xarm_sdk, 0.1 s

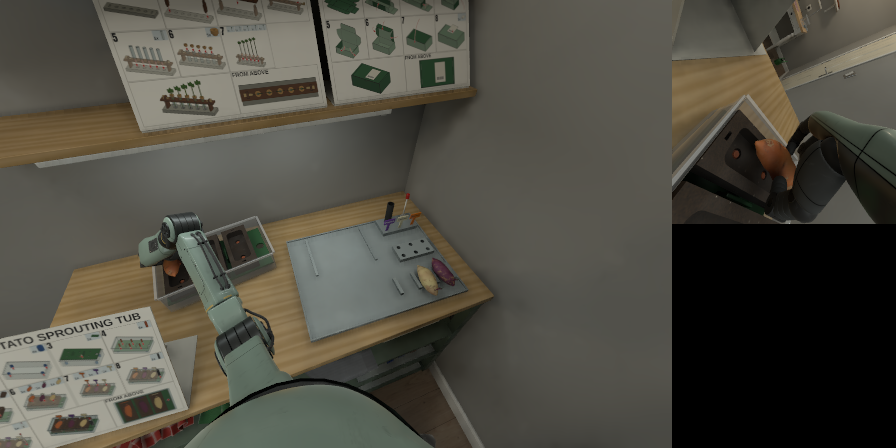R 743 356 118, 50 1 -86, -4 100 -1, 23, tips 23 27 129, 24 85 131, 8 54 76, -13 51 68. Base. Camera 108 -22 798, 68 -19 -71, -27 -96 0
arm.set_servo_cartesian([742.9, 356.3, 117.9, -179.4, 30.1, -177.2])
arm.set_gripper_position(172)
arm.move_thumb(23.4, 26.9, 129.2)
arm.move_index(23.5, 84.6, 130.8)
arm.move_middle(8.1, 54.1, 75.7)
arm.move_ring(-13.4, 51.3, 67.5)
base.move(0.0, 0.0, 0.0)

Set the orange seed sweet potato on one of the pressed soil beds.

arm.set_servo_cartesian([742.2, 357.4, 108.8, -178.9, 30.0, -177.4])
arm.set_gripper_position(60)
arm.move_thumb(24.7, 41.9, 124.1)
arm.move_index(24.9, 71.2, 125.5)
arm.move_middle(8.2, 54.1, 75.6)
arm.move_ring(-13.4, 50.7, 67.7)
